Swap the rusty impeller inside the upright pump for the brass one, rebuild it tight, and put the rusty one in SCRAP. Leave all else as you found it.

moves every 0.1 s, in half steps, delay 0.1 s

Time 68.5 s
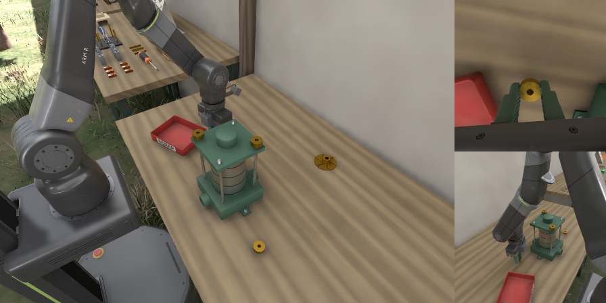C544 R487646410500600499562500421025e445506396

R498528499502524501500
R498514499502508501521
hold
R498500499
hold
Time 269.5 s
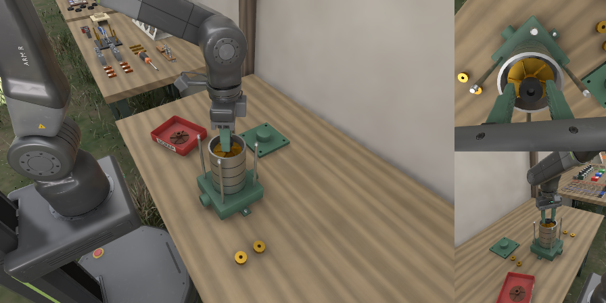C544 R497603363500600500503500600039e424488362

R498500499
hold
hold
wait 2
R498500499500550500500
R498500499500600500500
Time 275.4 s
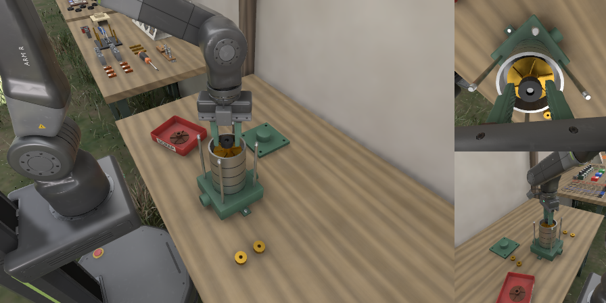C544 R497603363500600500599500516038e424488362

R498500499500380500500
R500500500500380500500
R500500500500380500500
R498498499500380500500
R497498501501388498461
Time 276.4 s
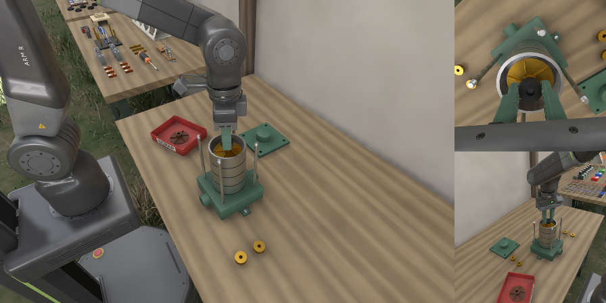C544 R497603364500600500498500600027e424489362

hold
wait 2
R498500499498550499500
R498500499498600499500
R498500499500618500500
R498500499500620500500
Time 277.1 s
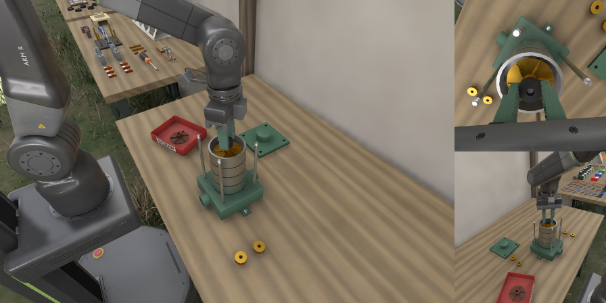C544 R497603364500600500543500590027e424488362

R498500499500620500500
R498500499500620500500
R498500499500620500500
R498500499500620500500
R498500499500622500500
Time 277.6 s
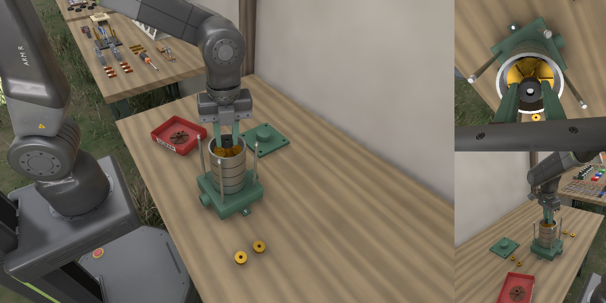C544 R497603364500600500600500501027e423488362

R498500499500622500500
R498500499500620500500
R498500499500620500500
R498500499500620500500
R498500499500620500500
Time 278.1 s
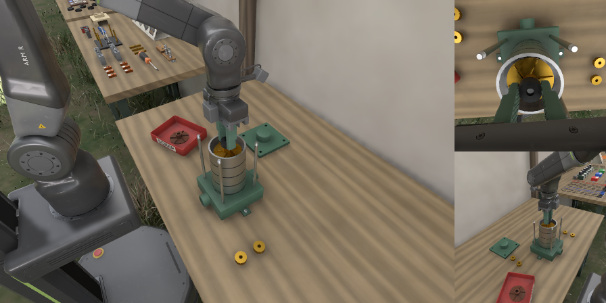C544 R497604364500600500544500410027e424488362

R498500499500620500500
R498500499500620500500
R498500499500620500500
R498500499500620500500
R498500499500620500500
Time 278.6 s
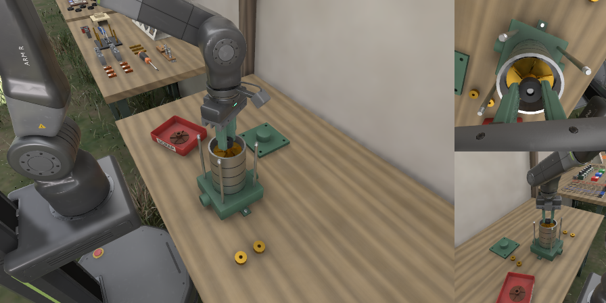C544 R497604364500600500430500429027e424489362

R498500499500622500500
R498500499500622500500
R498500499500620500500
R498500499500620500500
R498500499500620500500
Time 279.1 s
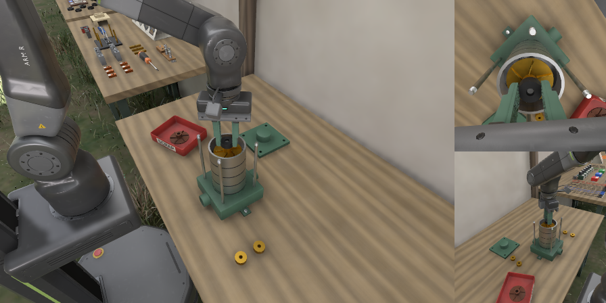C544 R497604364500600500402500522027e424489362

R498500499500620500500
R498500499500612500512
R498500499500572500500
hold
hold
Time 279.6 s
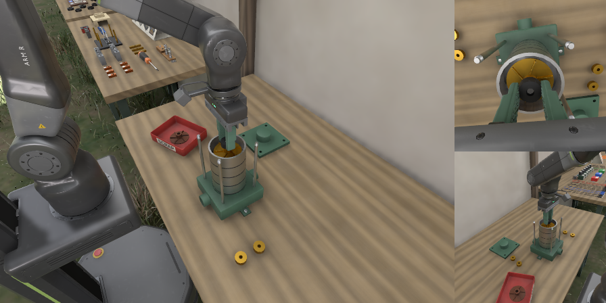C544 R497604364500600500454500589027e424489362

hold
hold
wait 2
R499498502500450500500
R499498502500400500500
R498498499501382498500
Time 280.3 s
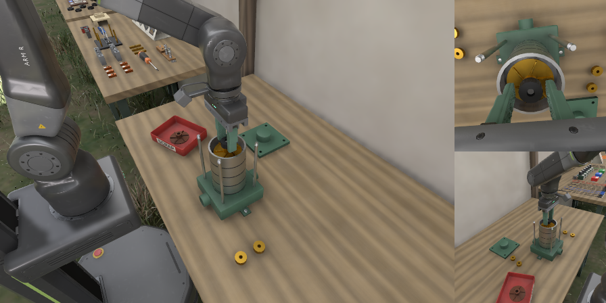C544 R497604364499600500434500575039e424489362

R498500499501382498500
R498500499500380500500
R499500502500380500500
R499498502500380500500
R498498499500380500500
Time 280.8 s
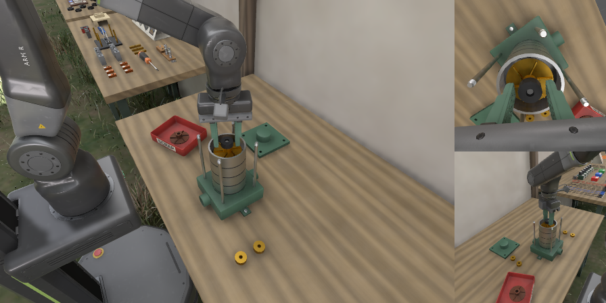C544 R497604364500600500404500474039e424489362

R498498499500380500500
R498500499500380500500
R499500502500380500500
R499500502500380500500
R498498499500378500500
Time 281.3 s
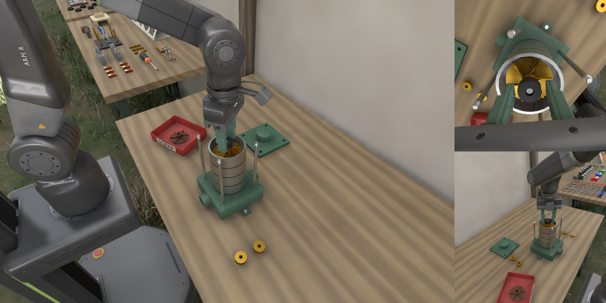C544 R497604363500600500471500404039e424489362

R498498499500378500500
R498498499500380500500
R500500500500380500500
R500500500500380500500
R497500501501380498500
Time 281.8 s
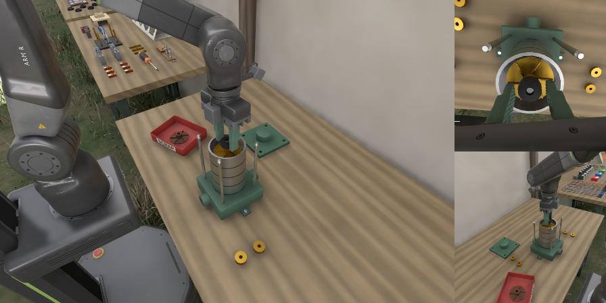C544 R497604363500600500581500441039e424489362

R497498501501380498500
R498498499500380500500
R498500499500380500500
R500500500500380500500
R499498502500380500500
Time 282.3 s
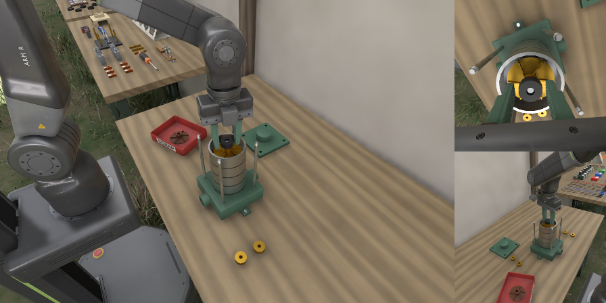C544 R497604363500600500593500537039e424489362

R497498501500380500500
R498500499501380498500
R498500499501388498461
R498498499500430500500
R497498501500474500500
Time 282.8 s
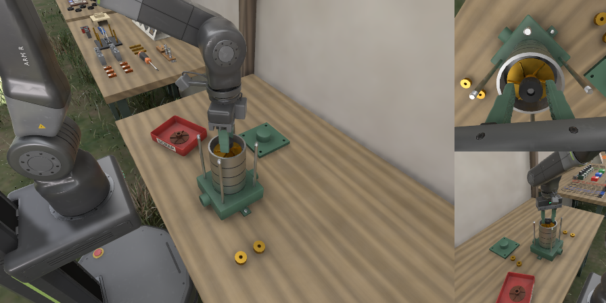C544 R497604363500600500503500600039e424489362

hold
hold
hold
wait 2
R498500499498550499500
R498500499498600499500
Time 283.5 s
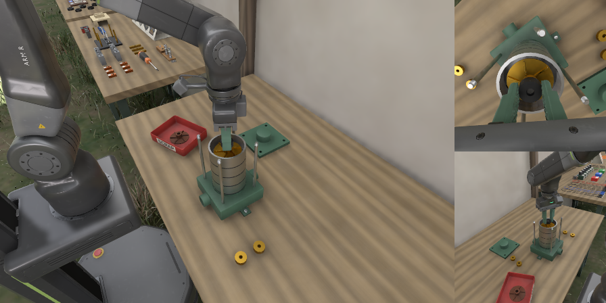C544 R497604364500600501512499599028e424488362

R498500499500618500500
R498500499500620500500
R498500499499620502500
R498500499499620502500
R498500499500620500500
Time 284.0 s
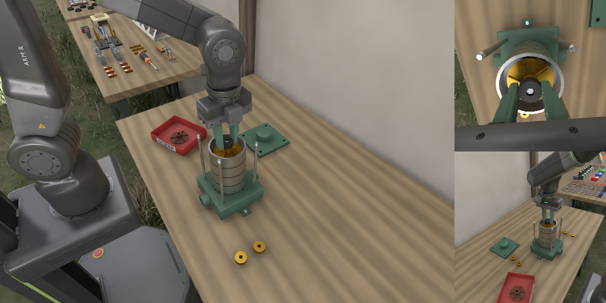C544 R497604364500600500594500533028e424488362

R498500499500620500500
R498500499499620502500
R498500499499620502500
R498500499500620500500
R498500499500622500500
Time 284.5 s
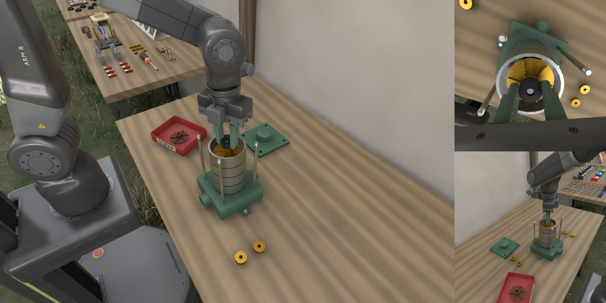C544 R497604364500600500571500430028e424489362

R496500498500622500500
R496500498500620500500
R496500498500620500500
R498500499502620501500
R498500499502620501500
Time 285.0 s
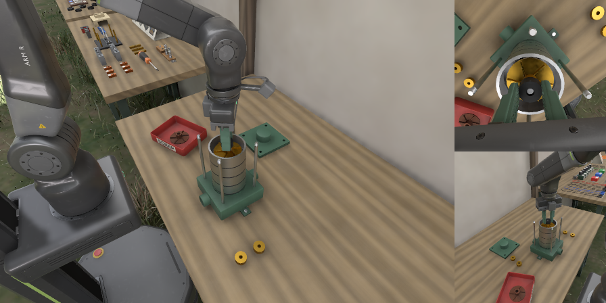C544 R497604364500600500467500406028e424489362

R498500499500620500500
R498500499500620500500
R498500499500620500500
R498500499500620500500
R498500499500622500500
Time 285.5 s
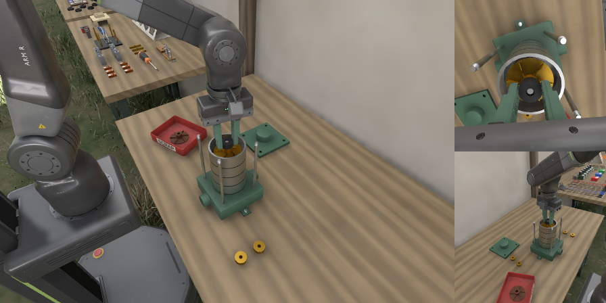C544 R497604363500600500401500488028e424489362

R498500499500622500500
R498500499500620500500
R498500499500620500500
R498500499500612500511
R498500499500570500500
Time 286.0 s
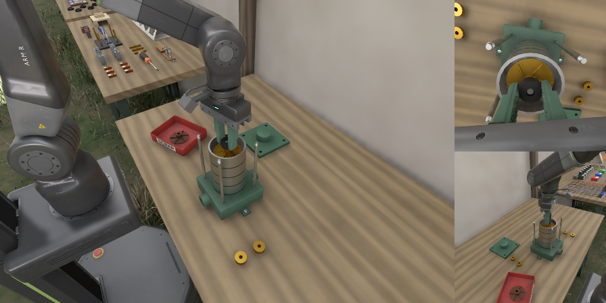C544 R497604363500600500445500583028e424489362

R498500499500526500500
hold
hold
hold
R499498502500454500500
R499498502500410500500
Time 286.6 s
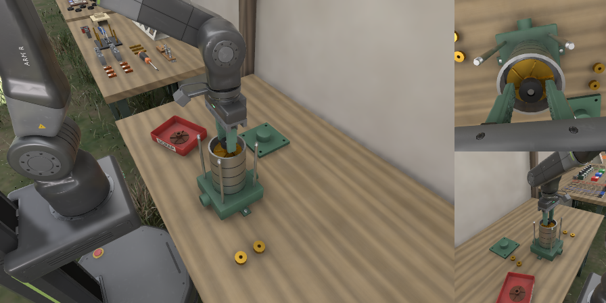C544 R497604363500600500451500587039e424489362

R500500500500392500500
R498500499500392500500
R498500499500392500500
R497498501500392500500
R499498502500392500500
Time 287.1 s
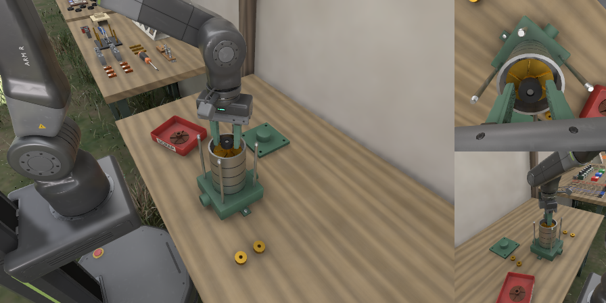C544 R497604363500600500400500507039e424489362

R500498500500392500500
R498500499500392500500
R498500499500392500500
R497500501500390500500
R498498499500390500500
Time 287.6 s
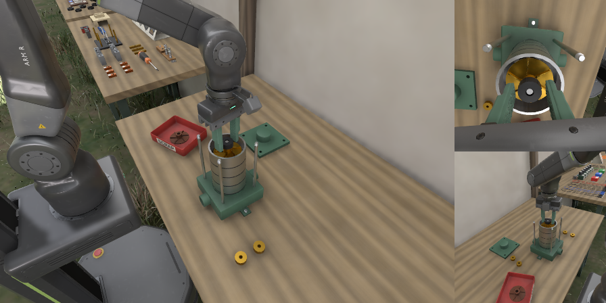C544 R497604363500600500441500419039e424489362

R498498499500392500500
R500500500500392500500
R499500502500392500500
R499498502500392500500
R498498499500392500500
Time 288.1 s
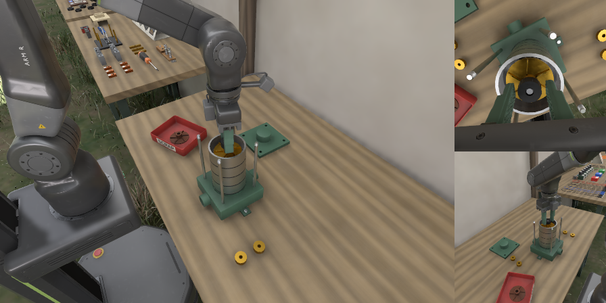C544 R497604364500600500538500407039e424489362

R498500499500392500500
R498500499500392500500
R497500501500398500461
R499498502500436500500
hold
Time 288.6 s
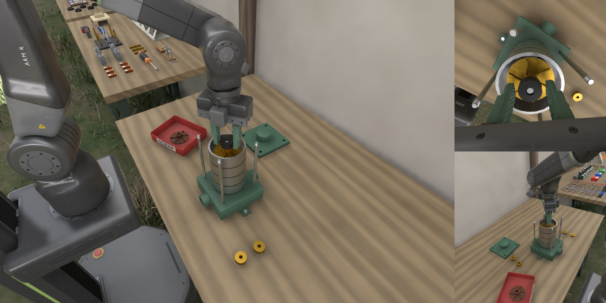C544 R497604363500600500596500471039e424489362

R498500499500496500500
R498500499
hold
hold
hold
R498500499500546500500
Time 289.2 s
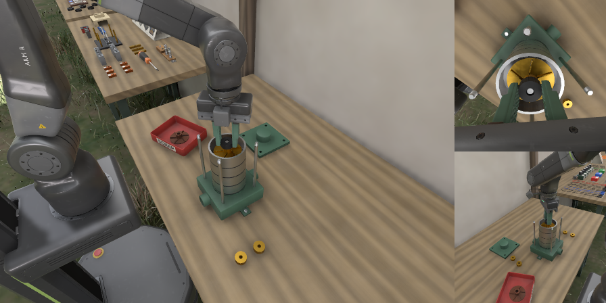C544 R497604364499600500598501482028e424489362

R498500499500592500500
R498500499500610500500
R498500499498612499500
R498500499498612499500
R498500499500610500500
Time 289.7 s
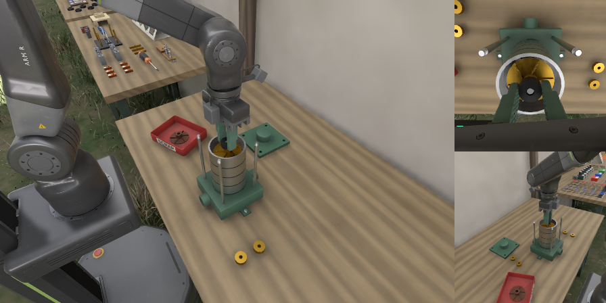C544 R497604364500600500542500409028e424489362

R498500499500610500500
R498500499498610499500
R498500499500612500500
R498498499500612500500
R498498499500612500500
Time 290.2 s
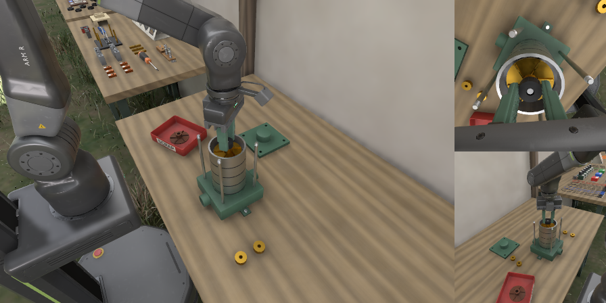C544 R497604364500600500443500418028e424489362

R498498499500612500500
R498498499500612500500
R498498499500604500500
R498498499500566500500
R498498499500526500500
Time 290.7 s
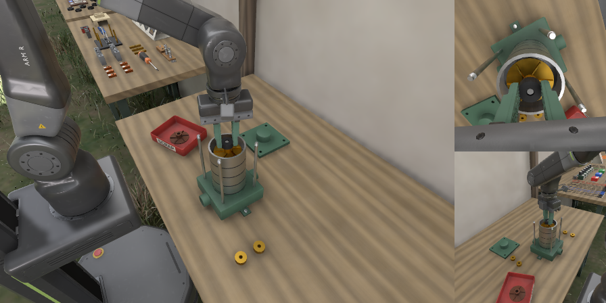C544 R497604363500600500400500491027e424489362

hold
hold
R497498501500542500500
R497498501500580500500
R498498499500598500500
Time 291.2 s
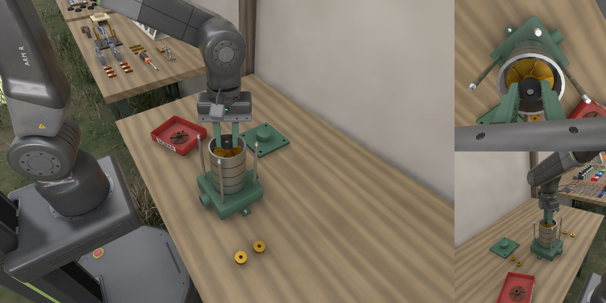C544 R497604363500600500401500511027e424489362

R498498499500594500500
R498498499500560500500
R499500502500524500500
hold
hold
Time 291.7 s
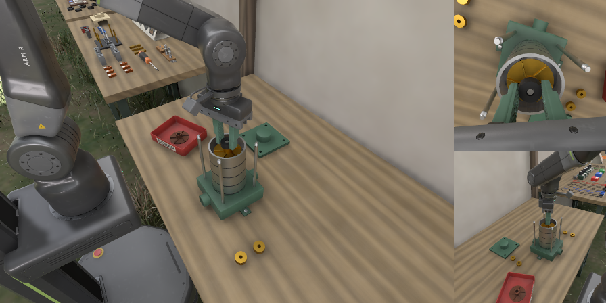C544 R497604363500600500420500559028e424489362

R500500500500502500519
hold
hold
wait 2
R497498501
R497496501
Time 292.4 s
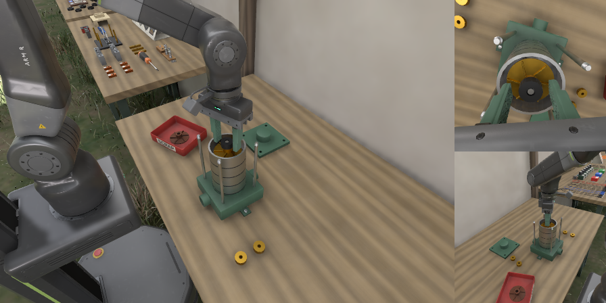C544 R497604363500600500420500560047e424489362

R498486499
R501474503500494500504
R508458515500470500500
R515450532500446500508
R524462550500432500500
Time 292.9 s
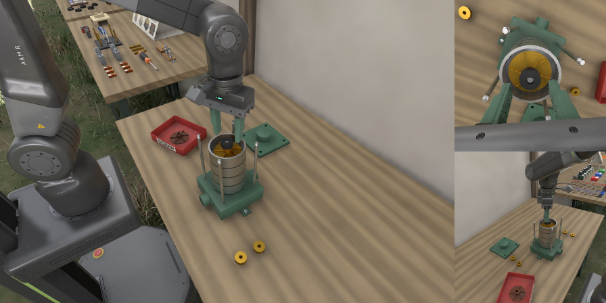C544 R498597366500600500412500547047e422488361

R533480564500428500513
R542494575500422500500
R547500584500414500506
R547506589500410500500
R546512591500408500505
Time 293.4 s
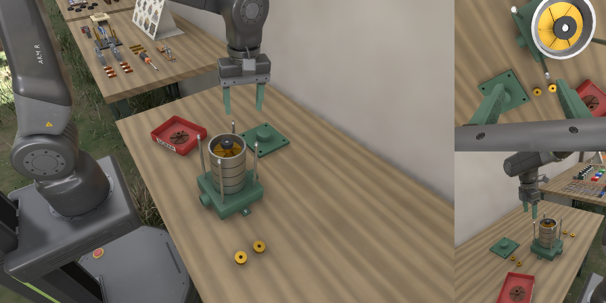C544 R510594388500600499405500468066e431491370

R547520589502408501500
R546528586503406499500
R544540581503406499500
R540550576501408498500
R535568565500408500500
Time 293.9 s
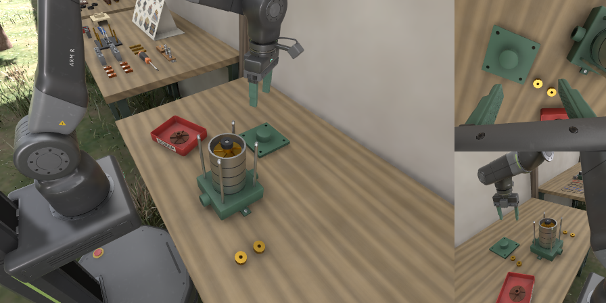C544 R523603411500600500464500407071e446501384

R527580549500406500503
R516590531503408499500
R507590517503414499500
R502574505501430498500
R500554500501448498500
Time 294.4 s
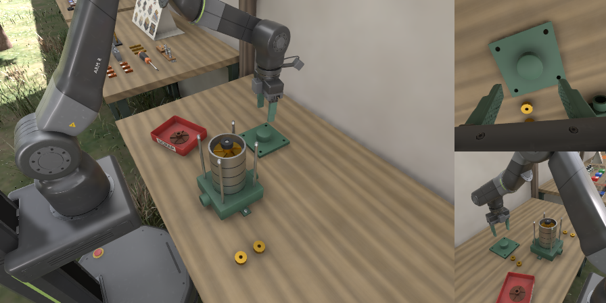C544 R527625419499600500537500407074e456510392

R498528499500472500500
hold
hold
hold
hold
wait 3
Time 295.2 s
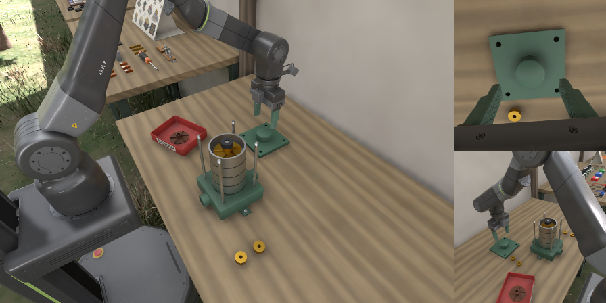C544 R527630419500600500552500415074e459514394

R497500496
hold
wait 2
R500520500
R499542502
R499556502
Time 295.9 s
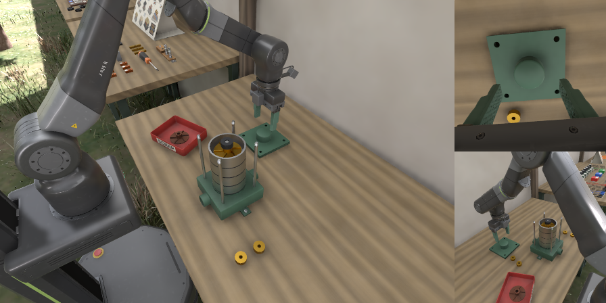C544 R527633418500600500552500415074e459514395

R497554501
R497552501501498498500
R497544501501498498460
R498526499500500500460
R498508499500500500460
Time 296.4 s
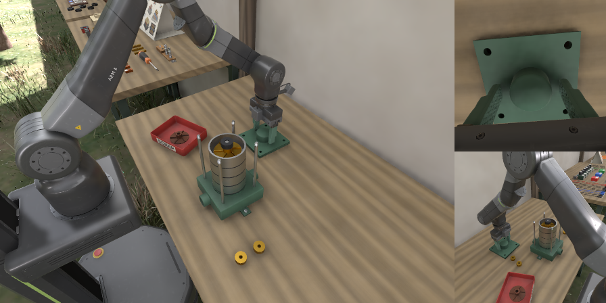C544 R527647419500600500553500415074e465521399

hold
R498498499500500500460
R500498500500500500490
R500498500500500500490
R500498500500500500490
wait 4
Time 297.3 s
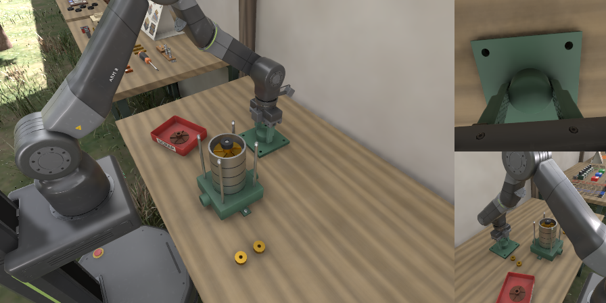C544 R527647419500600500553500415052e466522399

R500476500
R500452500
R498418499
R496392498
R497380496
R496384494
